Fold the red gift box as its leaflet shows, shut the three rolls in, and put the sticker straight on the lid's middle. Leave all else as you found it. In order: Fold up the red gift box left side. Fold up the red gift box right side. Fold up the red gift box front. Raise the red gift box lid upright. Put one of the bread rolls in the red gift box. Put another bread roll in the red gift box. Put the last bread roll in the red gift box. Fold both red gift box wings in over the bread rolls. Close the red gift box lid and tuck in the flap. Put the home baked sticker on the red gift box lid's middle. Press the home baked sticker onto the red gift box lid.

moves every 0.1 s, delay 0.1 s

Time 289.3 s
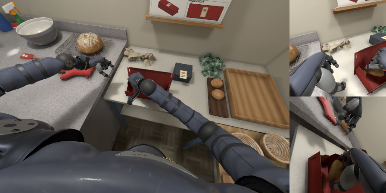C559 R491642350505593537431476568036t515511624i515583625m506543573r490540565l479539559e571616272 L453623361550586494473509404030t515484625i515423625m506456574r490460566l479461560e376564279

R502527502496500505500
R501521501497500504500t499500500
R501512500t500498500i500502500
R501505499t500493500i500507500m500500501
Rt500490500i500510500r500500501l500500501
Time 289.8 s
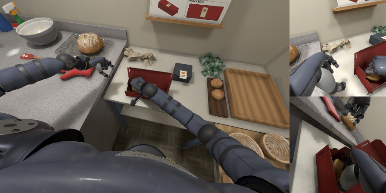C559 R491652350499595532432476569038t515510624i515584625m506543573r490540565l479539559e571618269 L453623361550586494473509404030t515484625i515423625m506456574r490460566l479461560e376564279

Rt500490500i500508500
Rt501493500
Rt501495500i500501500
hold
Rt501499499
Rm500501501
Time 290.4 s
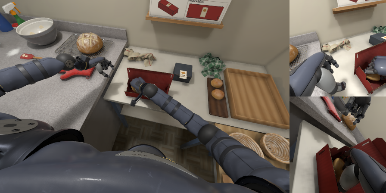C559 R491653350499595532432476570055t514498625i515593626m506543574r490540566l479539560e571618269 L453623361550586494473509404030t515484625i515423625m506456574r490460566l479461560e375564279

hold
Rt500501500
Rm500500501
Rt500501501
R500493499501500499500t501501501
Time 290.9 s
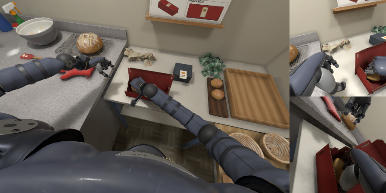C559 R491653350499595532432476570054t515499624i515593626m506544575r490540566l479539560e571618269 L453623361550586494473509404030t515484625i515423625m506456574r490460566l479461560e375564279

R499479498503500497500t501501500
R501467496504500496500t500501500
R504462493503501495500m500500499
R513465490502501496500
R525471489500500497500
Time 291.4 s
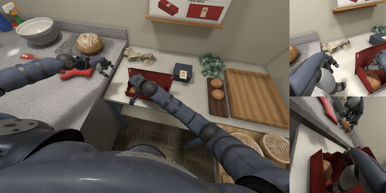C559 R492641348504593536431477569053t515501624i515593626m506544575r490540566l479539560e572617271 L453623361550586494473509404030t515484625i515423625m506456574r490460566l479461560e376564279

R537480488497500499500
R546486487494501500500
R550491487493501500500
R552492488494501500500e543490488
R552493488495501500500t500493500i500507500e544487485
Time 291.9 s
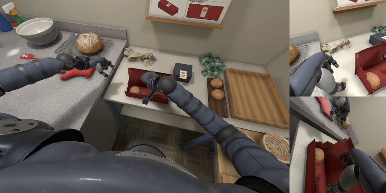C559 R511631342506595530432482571053t515501625i515593626m506544574r490540566l479539560e588614268 L453623361550586494473509404030t515484625i515423625m506456574r490460566l479461560e375564279

R552493489496500499500
R552495490498499498500
R553496491500498496500
R553497492501498495500
R552498493501497496500
